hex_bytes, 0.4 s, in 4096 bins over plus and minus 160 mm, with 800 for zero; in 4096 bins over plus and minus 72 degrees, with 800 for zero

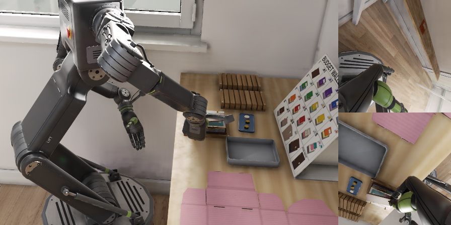R 145 745 1201, 24 23 94, -12 97 -20, 0, tips 15 39 125, 18 51 125, 7 45 63, -10 43 56, -22 42 51. L -113 1008 1490, 2 8 -100, -54 -84 -7, 96, tips 15 12 123, 21 -106 124, 4 -106 125, -13 -107 122, -28 -104 102. Base. Camera 1616, 2 51 86, 100 -3 0

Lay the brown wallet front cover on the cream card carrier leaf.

80786E81180A803800FFF811809801800800800800800800800800800800800800800800800800800800000800800800800800800800800800800800800800800800800800800
